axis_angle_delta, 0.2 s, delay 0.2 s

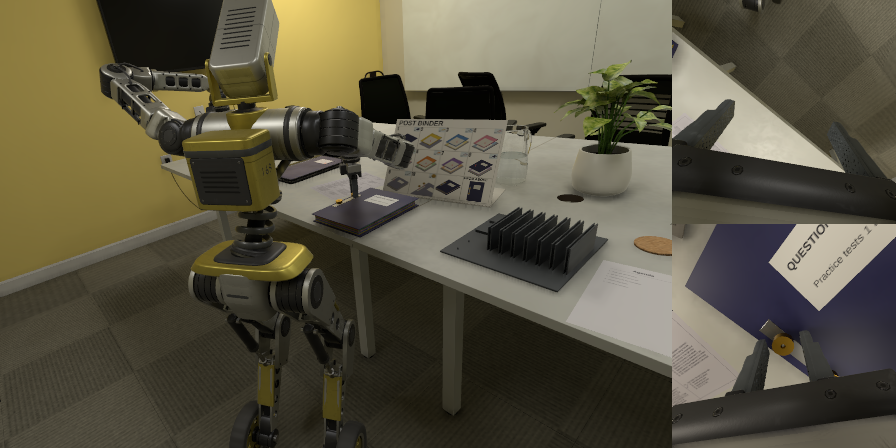R 514 -99 52, 1 0 -100, -90 -45 -1, 37. L 364 301 274, 0 0 -100, 0 100 0, 110. Base. Camera -817 -524 548, 85 33 -40, 31 -94 -10

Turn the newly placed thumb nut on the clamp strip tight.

right position: 0.0 0.0 -0.2; rotation: -0.01 0.00 1.00 54.9
left position: 0.0 0.0 0.0
base: 0.0 0.0 0.0
